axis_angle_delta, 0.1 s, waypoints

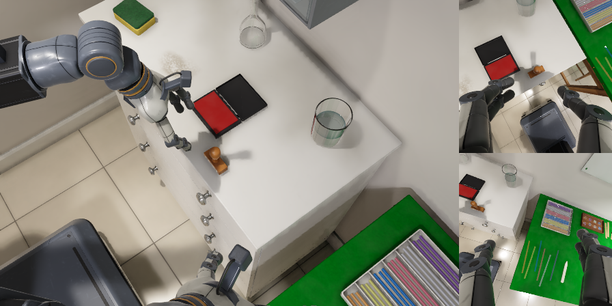R 488 -435 317, 60 0 -80, 31 -92 23, 126, tips 0 -75 146, 12 74 147, -12 74 147. L 580 -95 169, 34 -24 -91, -52 -85 3, 69, tips 0 45 146, 12 -42 147, -12 -42 147. Camera 398 -495 929, 26 35 -90, 81 -59 0

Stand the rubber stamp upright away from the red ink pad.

right position: 0.0 0.0 0.0; rotation: -0.01 -0.93 0.36 0.1
left position: 1.0 -1.5 -2.8; rotation: 0.45 -0.31 0.84 1.3; gripper: 7.3; thumb: 0.0 0.1 0.0; index: 0.0 -0.3 0.0; middle: 0.0 -0.3 0.0
